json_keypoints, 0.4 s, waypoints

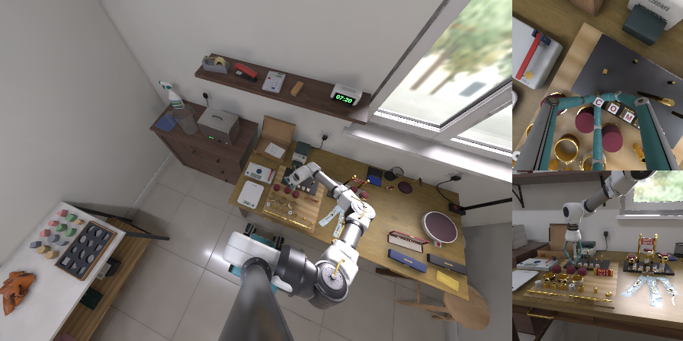R 555 -37 49, 15 12 -98, 1 -99 -12, 14, tips 0 -11 199, 13 8 199, -13 7 199. Base. Camera 33 16 1256, 39 17 -91, 38 -92 0
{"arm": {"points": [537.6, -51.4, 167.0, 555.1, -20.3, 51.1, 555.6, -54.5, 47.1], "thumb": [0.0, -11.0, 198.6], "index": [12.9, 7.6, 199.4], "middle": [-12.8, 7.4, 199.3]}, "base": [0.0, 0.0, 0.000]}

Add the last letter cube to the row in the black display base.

{"arm": {"points": [555.6, -32.1, 164.4, 557.9, -24.1, 44.2, 558.0, -44.1, 44.6], "thumb": [0.0, -6.7, 198.3], "index": [-3.2, 3.7, 194.4], "middle": [2.0, 3.2, 194.3]}, "base": [0.1, -0.3, 0.000]}
